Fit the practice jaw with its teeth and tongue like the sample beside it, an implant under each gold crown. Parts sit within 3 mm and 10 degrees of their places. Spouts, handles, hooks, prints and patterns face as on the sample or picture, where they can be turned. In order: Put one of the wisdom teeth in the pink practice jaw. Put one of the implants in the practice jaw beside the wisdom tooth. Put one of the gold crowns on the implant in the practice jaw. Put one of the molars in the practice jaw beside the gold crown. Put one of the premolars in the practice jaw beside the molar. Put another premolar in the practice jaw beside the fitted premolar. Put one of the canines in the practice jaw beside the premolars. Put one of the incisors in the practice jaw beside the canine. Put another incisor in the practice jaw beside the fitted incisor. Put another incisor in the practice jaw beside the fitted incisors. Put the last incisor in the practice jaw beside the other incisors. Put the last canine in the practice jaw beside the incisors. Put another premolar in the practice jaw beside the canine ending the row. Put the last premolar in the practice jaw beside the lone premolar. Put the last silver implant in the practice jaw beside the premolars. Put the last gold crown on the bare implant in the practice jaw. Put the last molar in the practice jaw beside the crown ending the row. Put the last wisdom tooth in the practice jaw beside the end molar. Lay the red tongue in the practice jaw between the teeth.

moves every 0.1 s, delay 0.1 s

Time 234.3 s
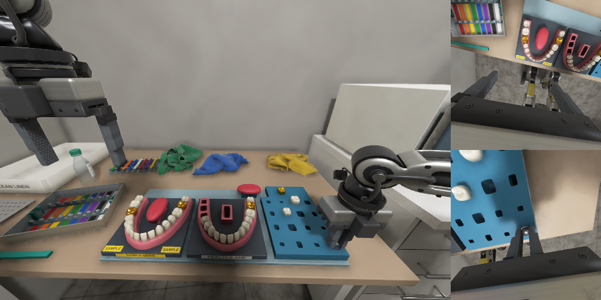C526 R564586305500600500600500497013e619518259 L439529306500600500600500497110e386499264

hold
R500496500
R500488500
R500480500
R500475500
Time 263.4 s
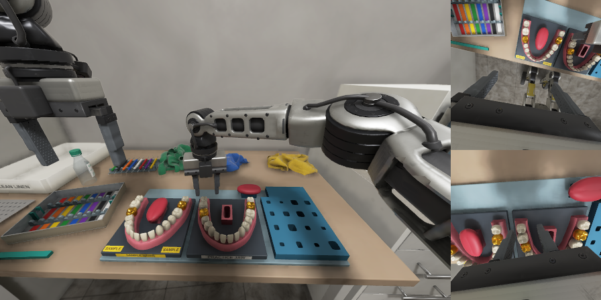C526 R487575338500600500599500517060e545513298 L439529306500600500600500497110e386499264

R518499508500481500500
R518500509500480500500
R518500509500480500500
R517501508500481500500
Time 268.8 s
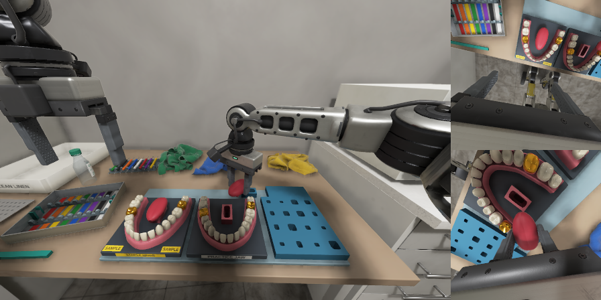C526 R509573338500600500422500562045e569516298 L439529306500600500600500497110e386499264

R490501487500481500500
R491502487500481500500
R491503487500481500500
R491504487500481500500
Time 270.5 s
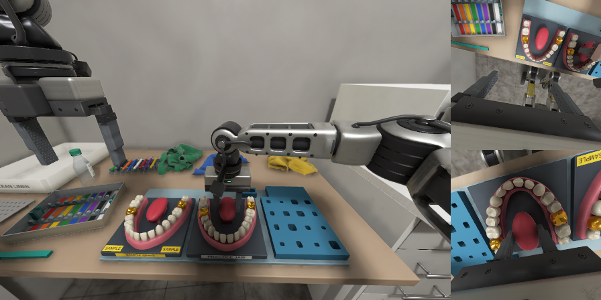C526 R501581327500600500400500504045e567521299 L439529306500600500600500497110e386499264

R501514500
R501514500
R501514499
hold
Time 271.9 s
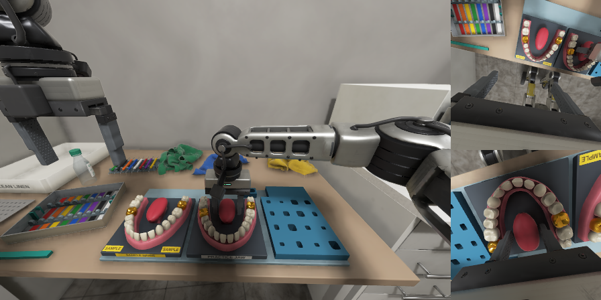C526 R501583327500600500400500504055e567521299 L439529306500600500600500497110e386499264

R500475500
R500466499500500500527
R500458497
R500453494500500500540
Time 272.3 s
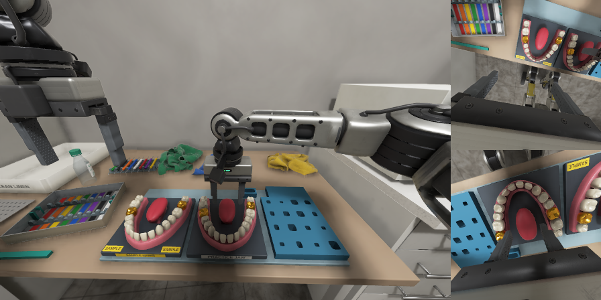C526 R501571327500600500400500504073e567517298 L439529306500600500600500497110e386499264

R500454490500500500528
R500458488
R500467487e499481493
R499476488e500485494
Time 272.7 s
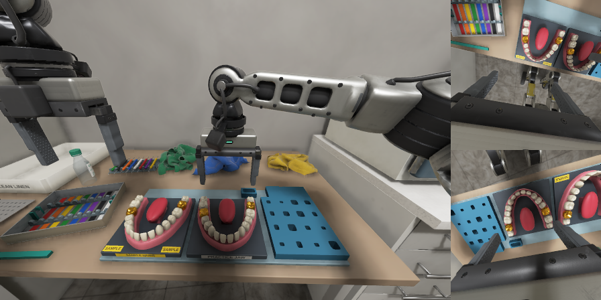C526 R501552322500600500400500504110e567508296 L439529306500600500600500497110e386499264

R499488493e501492496
R500497498
hold
hold
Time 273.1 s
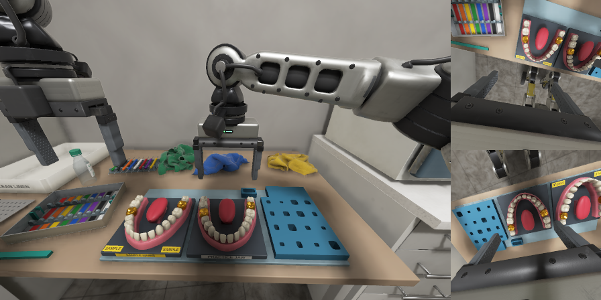C526 R501548320500600500400500504110e567504294 L439529306500600500600500497110e386499264

R500500500
hold
hold
hold
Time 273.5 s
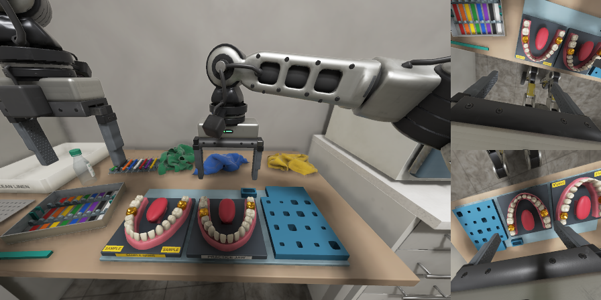C526 R501548320500600500400500504110e567504294 L439529306500600500600500497110e386499264

hold
hold
hold
hold
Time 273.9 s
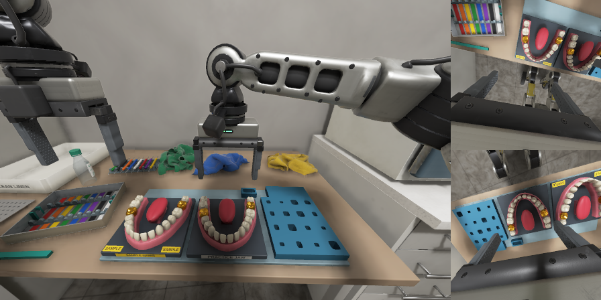C526 R501548320500600500400500504110e567504294 L439529306500600500600500497110e386499264

done
